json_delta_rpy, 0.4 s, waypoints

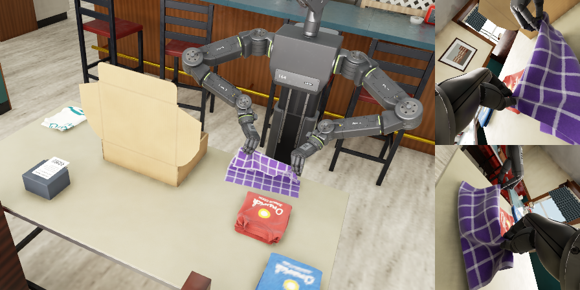R 432 -75 119, 38 0 -93, 52 83 21, 0, tips 12 35 105, 18 43 106, 3 41 105, -10 38 102, -24 40 92. L 450 122 120, 37 0 -93, -72 64 -29, 0, tips 14 -31 105, 17 -40 105, 2 -40 105, -10 -38 102, -23 -40 92. Base. Camera 1671 240 1031, -77 -28 -58, -40 91 9

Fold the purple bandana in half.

{"right": {"position": {"x": 21.8, "y": -0.3, "z": -14.5}, "rotation": {"roll": 0.5, "pitch": -5.4, "yaw": -0.8}, "thumb": {"thumb_x": 3.8, "thumb_y": 25.0, "thumb_z": -11.9}, "index": {"index_x": -1.7, "index_y": -15.6, "index_z": -7.0}, "middle": {"middle_x": 0.4, "middle_y": -6.8, "middle_z": -3.0}, "ring": {"ring_x": 0.0, "ring_y": 0.7, "ring_z": 0.4}, "little": {"little_x": 0.2, "little_y": 0.8, "little_z": 0.0}}, "left": {"position": {"x": 20.8, "y": 0.1, "z": -29.0}, "rotation": {"roll": -0.7, "pitch": -5.4, "yaw": 1.6}, "thumb": {"thumb_x": 1.6, "thumb_y": -24.5, "thumb_z": -10.8}, "index": {"index_x": -1.2, "index_y": 13.0, "index_z": -5.7}, "middle": {"middle_x": 1.3, "middle_y": 6.4, "middle_z": -3.5}, "little": {"little_x": 0.0, "little_y": -0.7, "little_z": 0.0}}, "base": {"forward": -0.1, "left": 0.0, "turn_left": 0.0}}
